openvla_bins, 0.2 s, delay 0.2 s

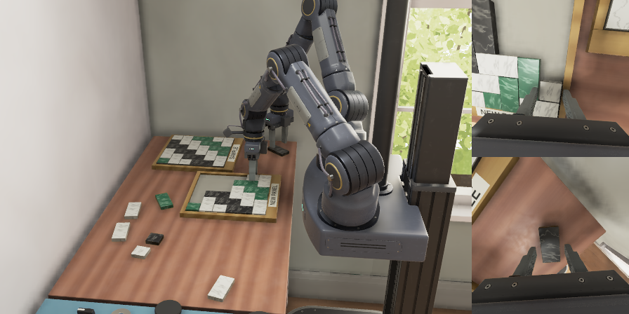R 159 -56 1961, 2 89 45, 76 -30 58, 52. L 58 57 1755, 0 95 33, 14 -32 94, 46. Base. Camera 864, -2 -90 -44

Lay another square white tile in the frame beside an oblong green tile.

128 128 128 128 128 128 120 127 122 125 128 128 128 200 128 128 128
